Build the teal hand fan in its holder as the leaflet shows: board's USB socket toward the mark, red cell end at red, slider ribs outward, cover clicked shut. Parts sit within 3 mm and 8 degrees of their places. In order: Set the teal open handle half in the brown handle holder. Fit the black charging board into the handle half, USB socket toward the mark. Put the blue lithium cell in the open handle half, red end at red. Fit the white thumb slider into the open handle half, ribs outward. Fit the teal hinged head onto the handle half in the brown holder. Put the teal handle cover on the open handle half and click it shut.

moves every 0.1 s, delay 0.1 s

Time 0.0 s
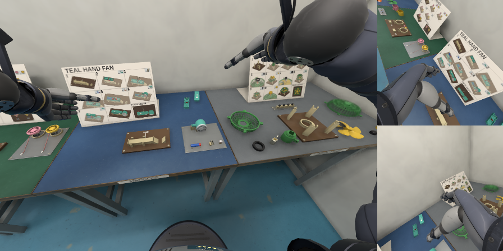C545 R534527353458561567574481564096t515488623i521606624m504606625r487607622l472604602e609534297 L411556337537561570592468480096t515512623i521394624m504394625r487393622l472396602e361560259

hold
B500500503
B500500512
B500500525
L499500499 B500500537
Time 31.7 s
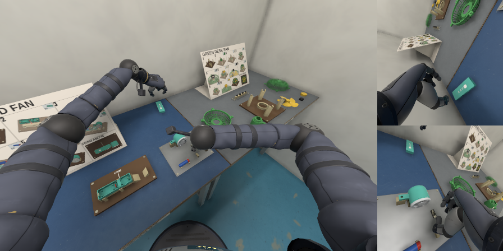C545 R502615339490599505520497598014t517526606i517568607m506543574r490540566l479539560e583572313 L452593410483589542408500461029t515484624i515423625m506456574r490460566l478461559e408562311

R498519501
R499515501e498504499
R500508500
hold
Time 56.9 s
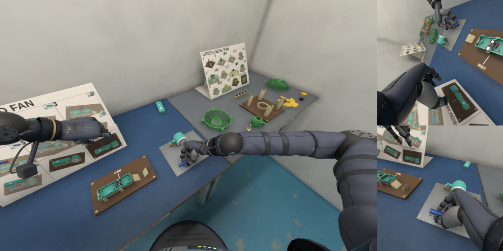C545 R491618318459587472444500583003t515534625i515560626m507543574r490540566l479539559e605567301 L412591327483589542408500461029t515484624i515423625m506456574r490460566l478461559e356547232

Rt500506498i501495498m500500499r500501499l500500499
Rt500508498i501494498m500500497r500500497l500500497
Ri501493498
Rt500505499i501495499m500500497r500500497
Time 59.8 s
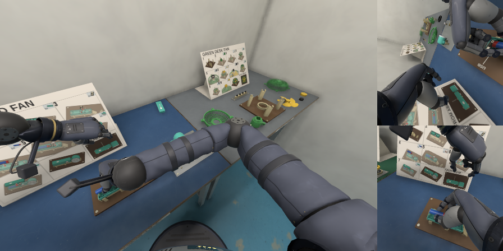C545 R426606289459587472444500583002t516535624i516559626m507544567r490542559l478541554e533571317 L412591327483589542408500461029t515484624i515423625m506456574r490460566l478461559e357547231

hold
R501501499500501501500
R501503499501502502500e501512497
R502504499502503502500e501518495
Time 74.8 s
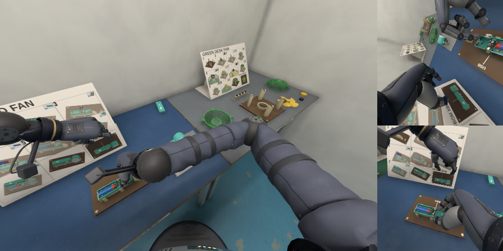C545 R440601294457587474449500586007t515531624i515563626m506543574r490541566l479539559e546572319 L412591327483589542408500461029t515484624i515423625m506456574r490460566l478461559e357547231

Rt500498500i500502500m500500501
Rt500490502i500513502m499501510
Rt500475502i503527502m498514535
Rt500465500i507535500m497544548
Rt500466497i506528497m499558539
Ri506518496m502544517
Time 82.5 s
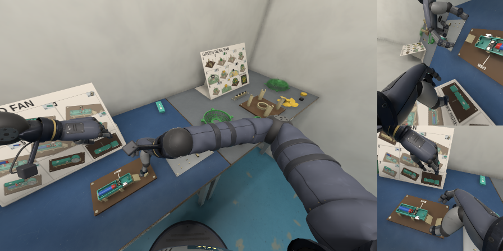C546 R453598308457586473448501585070t515505624i524589625m506592625r490541566l479539559e565569319 L412591327483589542408500461029t515484624i515423625m506456574r490460566l478461559e356547231

R536498540
R536499539500499500500
R536500539500499500500
R536501540
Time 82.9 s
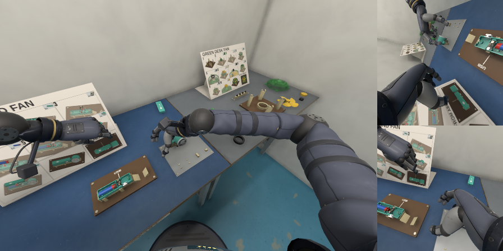C546 R469597325458586472446500584066t515507624i524587625m506587625r490541566l479539559e583565314 L412591327483589542408500461029t515484624i515423625m506456574r490460566l478461559e356547231

R536502539500498501500
R535503538
R532504535500499500500e516496491
R525504528500499500500
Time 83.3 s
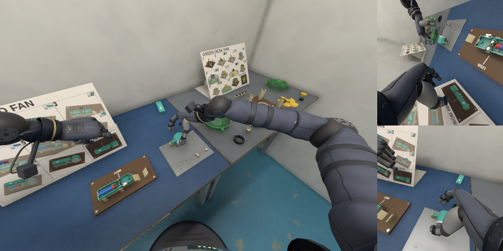C545 R484598342457586471444500583066t515507624i524587625m506587625r490541566l479539559e595563309 L412591327483589542408500461029t515484624i515423625m506456574r490460566l478461559e356547231

R518502520
R510501510
hold
hold
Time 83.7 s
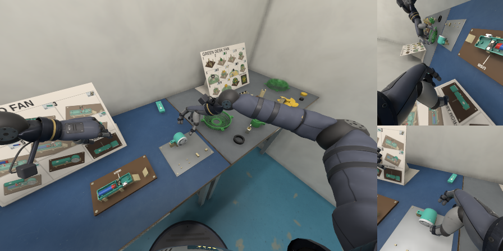C546 R492599351457586471443500582066t515507624i524587625m506587625r490541566l479539559e598563307 L412591327483589542408500461029t515484624i515423625m506456574r490460566l478461559e356547231

hold
hold
R496507497
R492515495
R490518494500500499500
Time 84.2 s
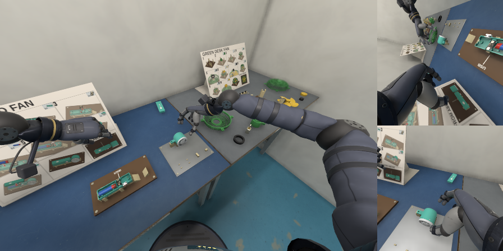C545 R492600350457586471443500582066t515507624i524587625m506587625r490541566l479539559e598563307 L412591327483589542408500461029t515484624i515423625m506456574r490460566l478461559e356547232

R491517494
R492515494
R493515495
R494514495
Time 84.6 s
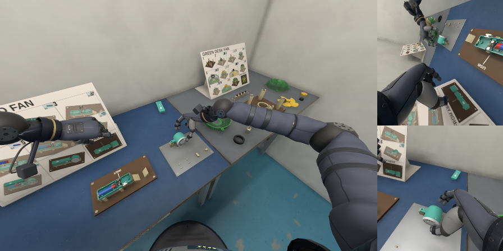C546 R488607348458586471443501582066t515507624i524587625m506587625r490541566l479539559e595567308 L412591327483589542408500461029t515484624i515423625m506456574r490460566l478461559e357547231

R494513496
R496508497
hold
hold
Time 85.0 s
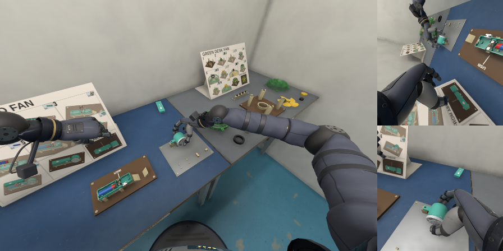C546 R486612346458586471443500582066t515507624i524587625m506587625r490541566l479539559e594570308 L412591327483589542408500461029t515484624i515423625m506456574r490460566l478461559e357547231

Rt500505500i500495500m500496500
Rt500513500i500487500m500488500
Rm500488500
Rt500511500i500489500m500488500
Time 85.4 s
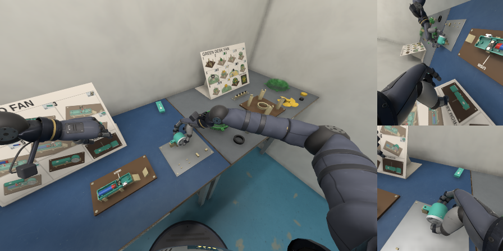C545 R486612346458586471443500582051t515514624i524579625m506580626r490541566l479539559e594570308 L412591327483589542408500461029t515484624i515423625m506456574r490460566l478461559e356547231

Rt500501500i500499500m500500499r500500499
Rt501508499i500498500m500499499r500500498l500501499
Rt501515497i499495499m500496498r500500497l501500497
Rt501516497i499493499m500494498r500500497
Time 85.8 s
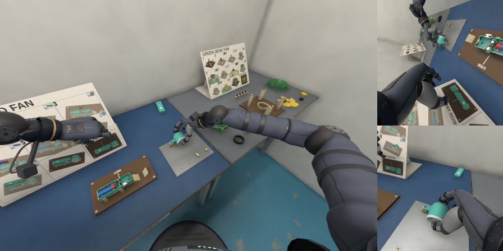C545 R486612346458586471443500582045t515517624i524577626m506577625r490541565l479539559e594570308 L412591327483589542408500461029t515484624i515423625m506456574r490460566l478461559e356547231

Rt501517497i499489498m500490498r500500497l501501497
Rr499500497l501500497
Rr499500497
Rr500500497l500500498
hold
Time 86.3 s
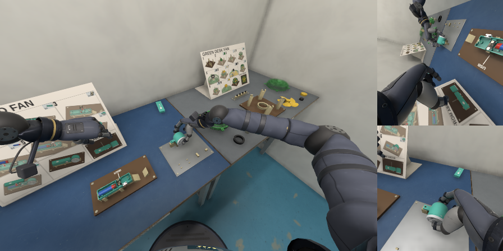C545 R486612346458586471443500582043t515518624i524576625m507576625r490540561l480539554e594570308 L412591327483589542408500461029t515484624i515423625m506456574r490460566l478461559e357547231

R500498500i499491499m499492498r500501497l500501498
R500490500
R500480500e502488502
R498472497t502517497r500501498l500501499e501485503
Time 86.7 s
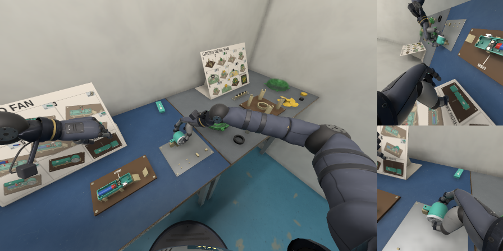C546 R485610346458586471443500582043t515518624i524576626m506576625r490541558l479540552e594569308 L412591327483589542408500461029t515484624i515423625m506456574r490460566l478461559e356547231

R494471492e499485504
R483476480
R474484470501500499500i499490498r499501499l500501499
R468491463
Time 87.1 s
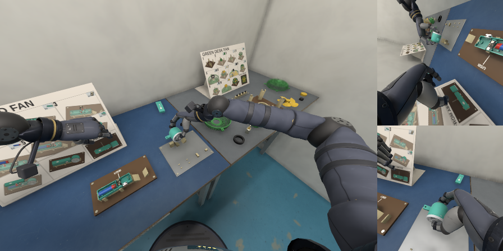C545 R481599340458586471444500583043t515518624i524576626m506576625r490542556l479541551e593563310 L412591327482589542408500461029t515484624i515423625m506456574r490460566l478461559e356547231

R467495461501500499500
R466498460501499499500
R466500461501499499500
R467502461501500499500e463503512
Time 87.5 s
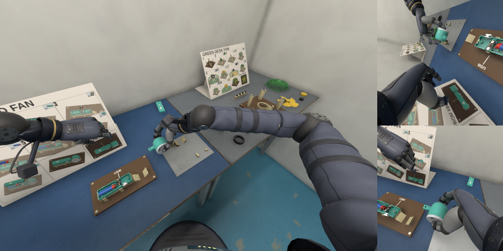C545 R467597324460587473443500582043t515518624i524576625m506576625r490543556l478542550e583564315 L412591327482589542408500461029t515484624i515423625m506456574r490460566l478461559e356547232

R467503461501500499500
R468505462501500499500
R472509466501500499500
R483514479
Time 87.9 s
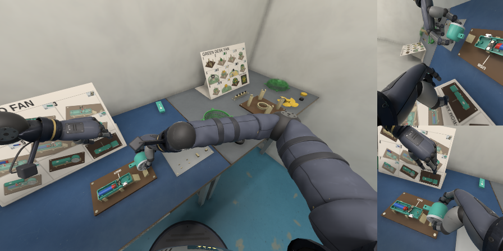C545 R454599310461588474443499582043t515518624i524576625m506576625r490543556l478542550e566566319 L412591327482589542408500461029t515484624i515423625m506456574r490460566l478461559e357547232

R493517491
R499512498
hold
hold
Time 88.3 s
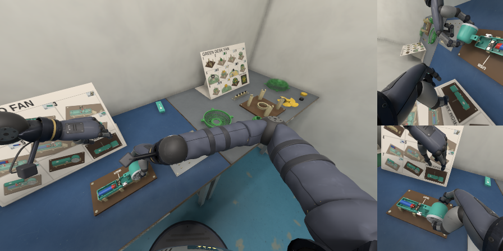C546 R450605304461589474443499582043t515518624i524576625m506576625r490543556l478542550e560571319 L412591327483589542408500461029t515484624i515423625m506456574r490460566l478461559e356547231

hold
R500504501501500500500t500517497r500501500
R500509502
R500510501e501502499
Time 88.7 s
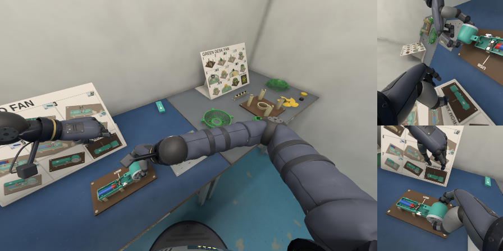C545 R450606304461589475443499582043t515518624i524575625m506576625r490543556l478542550e560571319 L412591327483589542408500461029t515484624i515423625m506456574r490460566l478461559e357547232

R500508501
R500506500
R500506500
R500506500
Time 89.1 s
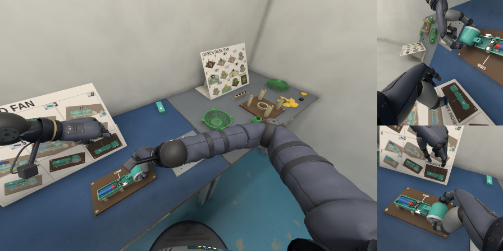C545 R450610305461589475443499582043t514518624i524575625m506576625r490543556l478542550e560573319 L412592327483589542408500461029t515484624i515423625m506456574r490460566l478461559e357547232

R500506500
hold
hold
hold
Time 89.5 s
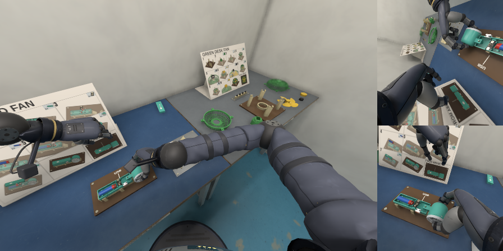C545 R449611305461589475443498582043t514518624i524575625m506576625r490543556l478542550e560574318 L412591327483589542408500461029t515484624i515423625m506456574r490460566l478461559e357547232

Rt501509499i500495499m500496499 L509501507t500503500i500496500
Rt499500500i500499500m500499500 L518502515
Rt500498500i500502500m500502500 L528503524t500503500
Rt500498500i500503500m500503500 L535503530
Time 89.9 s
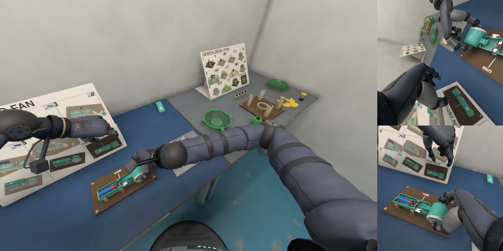C545 R449611305461589475443498582045t514516624i524576625m506576625r490543556l478542550e560574318 L417592331483589542408500461033t515486624i515420625m506456574r490460566l478461559e356549237

Rt500497500i500504500m500504500 L539504534
Rt500493500i500507500m500508500r500499502l500499501 L538505537
Ri500507500r500496504l501498505 L535506539
R500500500r500499505l500499504 L532506541
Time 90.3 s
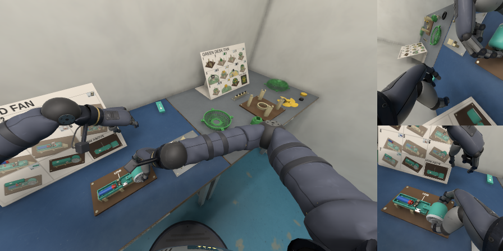C546 R449611305461589475443499582056t514511624i524582625m506582625r490543557l478541551e560574318 L432594346483589541408500461034t515487624i515419625m506456574r490460566l478461559e361561260

Rt501498500r500499503l501498504 L528507543
R500498500r500501504l500499504 L525509545e527509542
R500490500l501499504 L522510547
R501480500r500501503l500500504 L520509548
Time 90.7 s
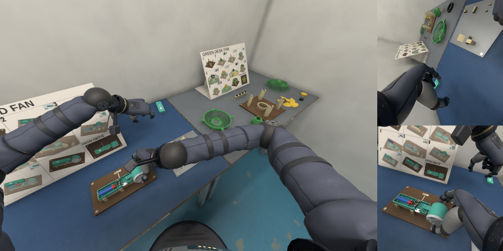C546 R449611305461589475443499582062t515508624i524585625m506585625r490541562l478539557e560574318 L444598364482589541408500461034t515487624i515419625m506456574r490460566l478461559e372567281

R506475502r500500502l501500502 L517510549
R514474506 L514510550
R529479512r500499501e532481499 L510511550
R543484518r500499501e549482493 L506511551
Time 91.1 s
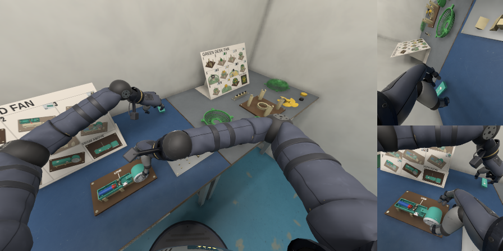C546 R454600306461589475443498582062t515508624i524585625m506585625r490541565l479539559e563569319 L451602385483590541408500461034t515487624i515419625m506456574r490460566l478461559e387570296

R551487521e557485486 L503512550
R552488522e558485481 L502511546
R552490521500499500500 L500508537
R551491522 L498506526
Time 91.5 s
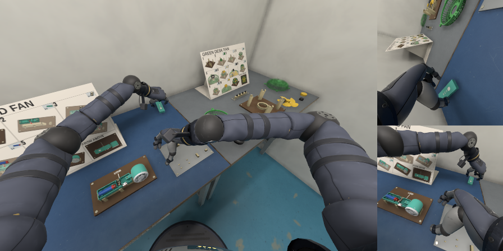C546 R475595315461589475443498582062t515508624i524585625m506585625r490540566l479539559e585562314 L453607405483590541408500461034t515487624i515419625m506456574r490460566l478461559e402570306

R551493522 L498502514
R552495522
R551496521
R548498520
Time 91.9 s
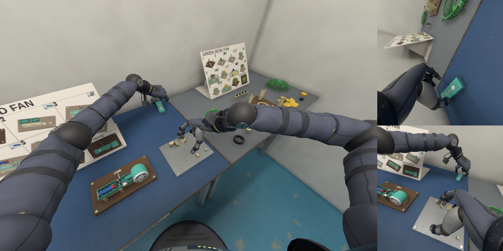C546 R497592325461589475443498582062t515508624i524585625m506585625r490540566l479539559e606558301 L453608410483589542408500461034t515487624i515419625m506456574r490460566l478461559e410569310

R538500517
R527500512
R513499506
hold
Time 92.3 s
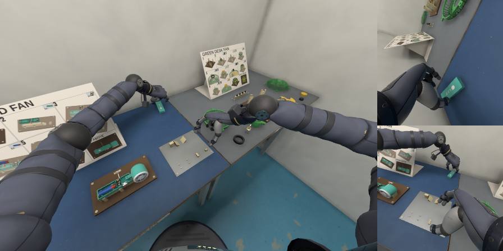C546 R511592331461589475443498582062t515508624i524585625m506585625r490540566l479539559e617557290 L453608410482589542408500461034t515487624i515419625m506456574r490460566l478461559e409569310

R500500500
hold
L500501501
L498507502
L495514503
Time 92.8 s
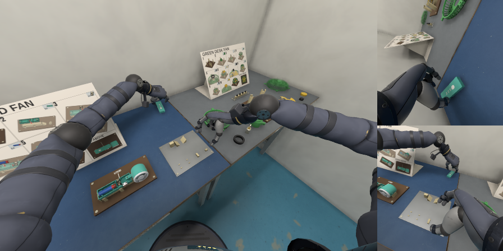C545 R512592331461589475443498582062t515508624i524585625m506585625r490540566l479539559e617556289 L453608411482589542408500461034t515487624i515419625m506456574r490460566l478461559e410569310

L494518505
L495517506
L497515506
L498513505
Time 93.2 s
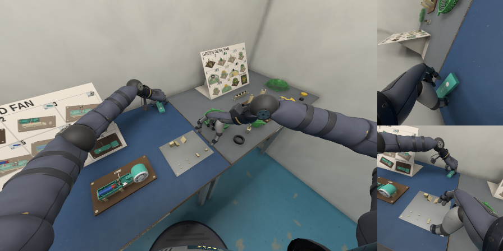C546 R512592331461589475443498582062t515508624i524585625m506585625r490540566l479539559e617556289 L450615413483589542408500461034t515487624i515419625m506456574r490460566l478461559e412571310

L499507503
L499502501
hold
Lt500495500i500504500
Lt500487500i500512500
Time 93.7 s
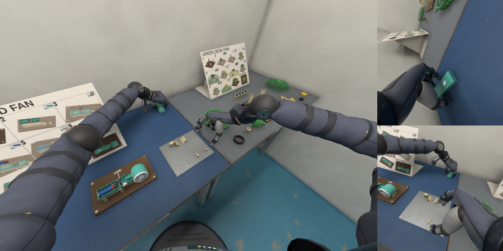C545 R512592331461589475443498582062t515508624i524585625m506585625r490540566l479539559e617556289 L450618414483589542408500461034t515487624i515419625m506456574r490460566l478461559e415572311

Li500512500
L500500500t500489500i500512500
Lt500499500i500503500
Lt501490497i502512497m500500498r500499499l501500499
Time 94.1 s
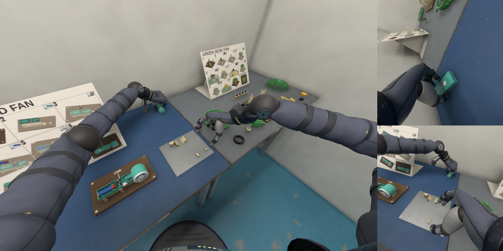C546 R512592331461589475443498582062t515508624i524585625m506585625r490540566l479539559e617556289 L450618414482589542408500461018t515476624i515430626m507456574r490460566l478461559e415572311

Lt502479494i503521493m500500497r500500497l501500497
Lt503473491i504526491m500500497
Li503524491m500500497r500500497
Lt502472491i504526491m500500497r500500497l500500498
